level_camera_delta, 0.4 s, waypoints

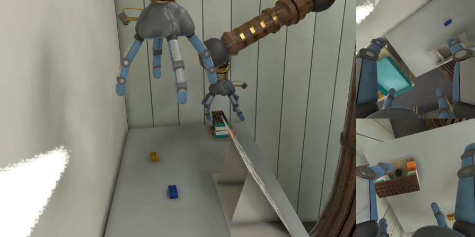R 193 627 1643, 0 100 1, -82 0 -58, 153, tips 0 -90 179, 143 0 160, 0 83 179, -146 0 157. L -34 218 783, 0 100 0, -29 0 96, 195, tips 0 110 179, 110 0 179, 0 -110 179, -110 0 179. Camera 769, -2 37 93, 100 5 0

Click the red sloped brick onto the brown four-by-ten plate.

R504500460500480500470t500513500i503500497m500480500r500499500 L500500500500500500500
